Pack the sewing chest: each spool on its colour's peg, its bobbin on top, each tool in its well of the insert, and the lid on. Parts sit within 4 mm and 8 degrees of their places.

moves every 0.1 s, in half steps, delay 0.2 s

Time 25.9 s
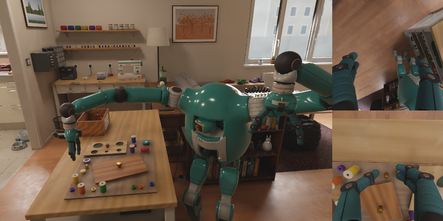C520 R392641482500600500481500598037t500473645i512526646m488527647e440578539 L599579414500600500412500547126t500575645i512426647m488426647e660554439

hold
hold
hold
hold
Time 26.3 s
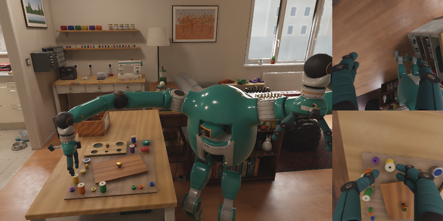C520 R400640459500600501473499596037t500473645i512526646m488527647e443578519 L612579407500600500409500540126t500575645i512426647m488426647e670554437

hold
hold
hold
R504514498
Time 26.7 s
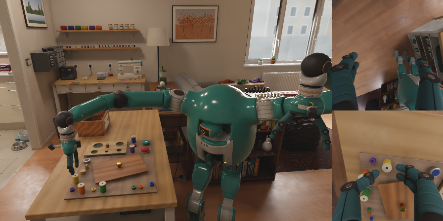C520 R399641460500600500474500596037t500473645i512526646m488527647e442578521 L611579408500600500409500541126t500575645i512426647m488426647e670554437

R508528495
R508538495
R504540498
R502536501
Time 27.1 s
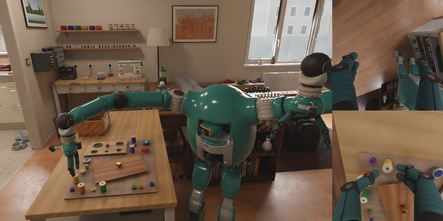C520 R400643460500600500474500596037t500473645i512526646m488527647e442579521 L611579408500600500409500541126t500575645i512426647m488426647e670554437

R500526500
R500512500
hold
hold
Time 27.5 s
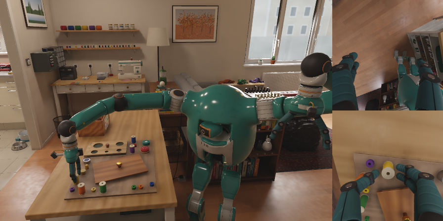C520 R400651460500600500474500596037t500473645i512526646m488527647e442583520 L611579408500600500409500541126t500575645i512426647m488426647e670554437

hold
hold
Rt500503500i500496500m500495499
Rt500504500i500495500m500494499
hold
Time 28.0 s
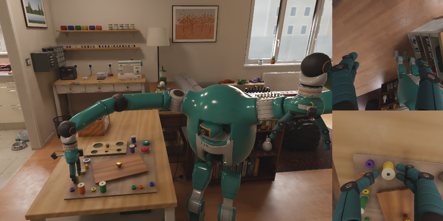C520 R400651460500600500474500596036t500473645i512526646m488527647e442583521 L611579408500600500409500541126t500575645i512426647m488426647e670554437

Rt500504500i500495500m500495500
Rt500504500i500495500m500496500
Rt500504500i500495500m500496500
Rt500504500i500495500m500496500
